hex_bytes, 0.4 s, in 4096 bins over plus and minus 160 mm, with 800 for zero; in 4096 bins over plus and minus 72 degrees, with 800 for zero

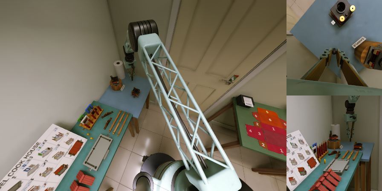R -135 842 856, -1 100 1, -94 0 -33, 19. Camera 944, 0 82 57, 100 0 0

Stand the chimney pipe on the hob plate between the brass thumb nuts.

CB28E36508037FD7AAECC
